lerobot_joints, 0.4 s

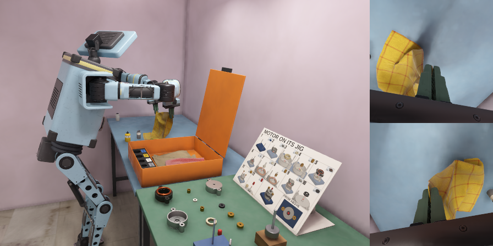R joints 108 21 -92 82 85 -80 -28, 562 -66 185, 11 9 -99, -99 1 -11, 2. L joints 110 35 -99 89 88 -72 -36, 562 170 159, 11 -10 -99, 99 1 11, 3. Torso joints 460. Base. Camera -284 -1569 642, 52 81 -28, 85 -53 5
{"right_j1.pos": 107.6, "right_j2.pos": 20.6, "right_j3.pos": -91.7, "right_j4.pos": 82.0, "right_j5.pos": 85.4, "right_j6.pos": -79.5, "right_j7.pos": -28.1, "right_grip.pos": 2, "left_j1.pos": 109.8, "left_j2.pos": 34.9, "left_j3.pos": -99.3, "left_j4.pos": 88.5, "left_j5.pos": 88.4, "left_j6.pos": -72.1, "left_j7.pos": -36.0, "left_grip.pos": 3, "t1.pos": 460.4, "forward.pos": 0.0, "left.pos": 0.0, "turn_left.pos": 0.0}

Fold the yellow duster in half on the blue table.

{"right_j1.pos": 106.0, "right_j2.pos": 18.5, "right_j3.pos": -93.7, "right_j4.pos": 76.2, "right_j5.pos": 82.1, "right_j6.pos": -74.8, "right_j7.pos": -30.6, "right_grip.pos": 0, "left_j1.pos": 107.8, "left_j2.pos": 32.2, "left_j3.pos": -100.8, "left_j4.pos": 82.5, "left_j5.pos": 85.7, "left_j6.pos": -67.1, "left_j7.pos": -38.1, "left_grip.pos": 4, "t1.pos": 461.1, "forward.pos": -0.1, "left.pos": -0.1, "turn_left.pos": 0.0}
